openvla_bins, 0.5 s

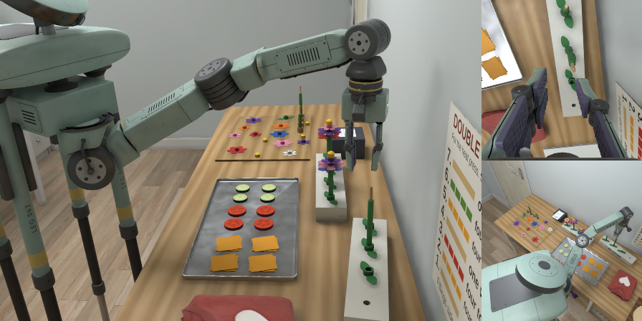R 252 -1 1001, 7 91 40, 93 9 -37, 34. Base. Camera 1479, -7 -91 -40

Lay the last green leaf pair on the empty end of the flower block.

115 127 131 123 59 97 73 128 128 128
